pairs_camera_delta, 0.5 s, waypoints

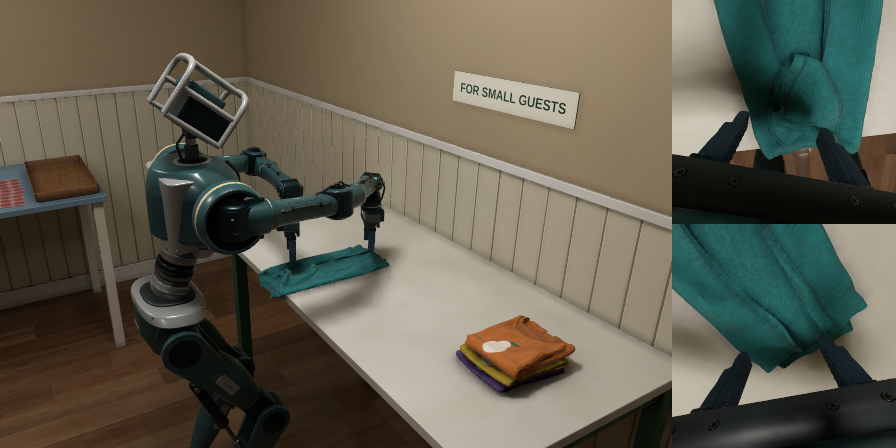R 110 60 1953, -1 92 38, -10 -38 92, 78. L -142 87 1871, 0 93 38, 16 37 -91, 78. Base. Camera 874, 0 -92 -38

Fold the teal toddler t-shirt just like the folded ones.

R: position x=+10 y=+3 z=-15 rotation rx=+0.6 ry=+16.9 rz=+8.0 grip=-8 | L: position x=+34 y=-21 z=+45 rotation rx=-0.2 ry=+15.9 rz=+5.8 grip=-7
